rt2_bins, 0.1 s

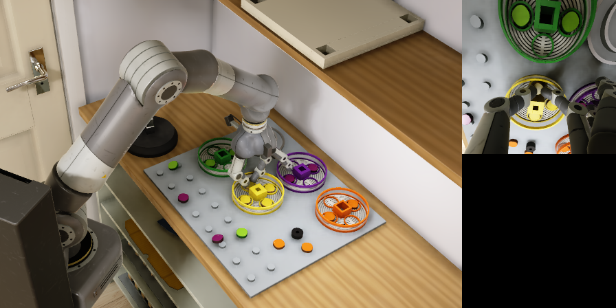R 516 -258 43, 0 0 -100, 88 -47 0, 6, tips 0 -16 176, 30 111 167, 0 13 178, -30 110 168. Base. Camera -702 -698 1283, 69 28 -67, 41 -91 4

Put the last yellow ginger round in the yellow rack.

0 128 128 128 128 128 128 238 128 126 128 128 132 125 128 130 128 128 132 125 128 128 128
